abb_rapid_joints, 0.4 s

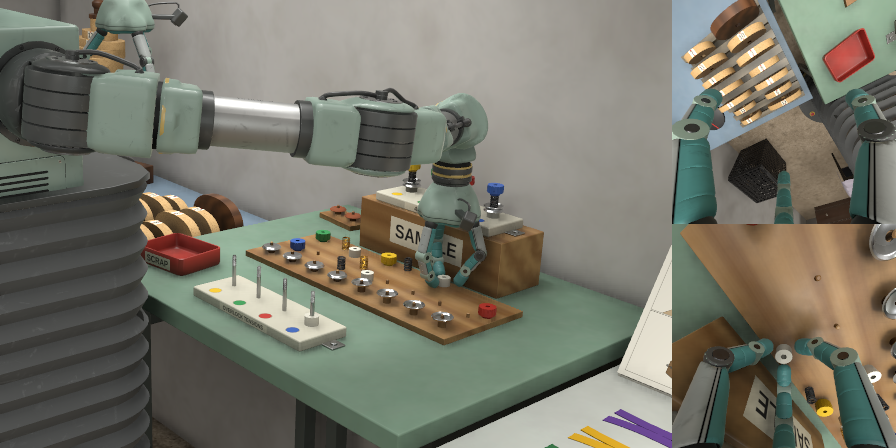R joints 83 35 -90 61 -124 101 56, 620 -303 27, 0 0 -100, -50 87 0, 29, tips 0 -23 146, 19 11 147, -20 12 146. L joints 120 51 -95 121 -104 118 -59, 382 231 260, 0 0 -100, 0 -100 0, 142, tips 0 82 147, 71 -41 147, -71 -41 147. Torso joints 308. Base. Camera -494 -1268 559, 64 70 -30, 75 -66 4
T_ROB_R: MoveAbsJ [83.5,34.8,-90.1,61.4,-124.5,101.1,55.9], vmax, fine, tool0;
T_ROB_R: g_MoveTo 29.5;
T_ROB_R: Set_thumb [0.0,-22.8,146.5];
T_ROB_R: Set_index [19.5,11.3,147.1];
T_ROB_R: Set_middle [-19.8,11.5,146.2];
T_ROB_L: MoveAbsJ [120.0,51.0,-95.0,121.2,-104.3,118.2,-59.0], vmax, fine, tool0;
T_ROB_L: g_MoveTo 142.1;
T_ROB_L: Set_thumb [0.0,82.0,146.6];
T_ROB_L: Set_index [71.1,-41.0,146.5];
T_ROB_L: Set_middle [-71.1,-41.0,146.5];
Set_torso [308.0];
Set_base [0.0,0.0,0.0];

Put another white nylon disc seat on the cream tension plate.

T_ROB_R: MoveAbsJ [83.4,34.8,-90.1,61.5,-124.5,101.0,55.9], vmax, fine, tool0;
T_ROB_R: g_MoveTo 18.8;
T_ROB_R: Set_thumb [0.0,-17.8,146.4];
T_ROB_R: Set_index [13.5,7.8,145.9];
T_ROB_R: Set_middle [-16.8,9.5,146.2];
